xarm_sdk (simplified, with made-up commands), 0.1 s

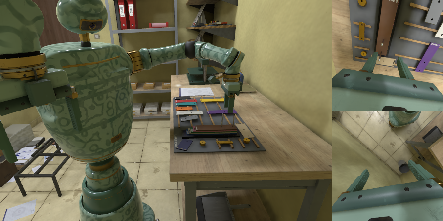R 386 -335 283, 0 0 -100, 0 100 0, 110. L 527 330 129, 0 0 -100, -53 85 0, 54. Base. Camera 753 -461 463, -53 75 -40, 82 56 -5
right.set_servo_cartesian([386.0, -334.7, 282.8, 180.0, -0.1, 180.0])
right.set_gripper_position(850)
left.set_servo_cartesian([527.0, 329.9, 129.0, 179.7, 0.1, -147.9])
left.set_gripper_position(418)
base.move(0.0, 0.0, 0.0)

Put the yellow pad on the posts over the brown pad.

right.set_servo_cartesian([385.9, -334.1, 283.1, 180.0, -0.1, 180.0])
left.set_servo_cartesian([508.8, 375.6, 132.5, 179.6, -0.2, -147.9])
